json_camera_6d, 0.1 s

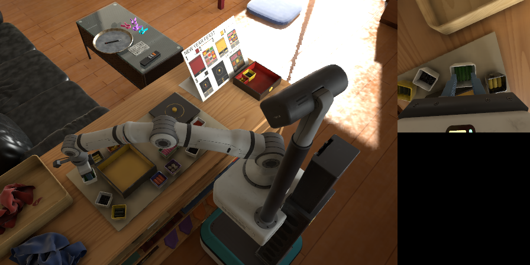R -482 182 1380, -1 59 81, -47 -71 52, 34. Base. Camera 1308, 0 -59 -81
{"arm": {"position": [-0.482, 0.182, 1.380], "rotation": [-0.880, 0.379, -0.285, -0.474, -0.713, 0.517], "gripper": 0.034}, "base": [0.000, 0.000, 0.000]}

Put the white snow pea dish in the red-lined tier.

{"arm": {"position": [-0.475, 0.147, 1.342], "rotation": [-0.887, 0.370, -0.277, -0.463, -0.718, 0.520], "gripper": 0.037}, "base": [0.000, 0.000, 0.000]}
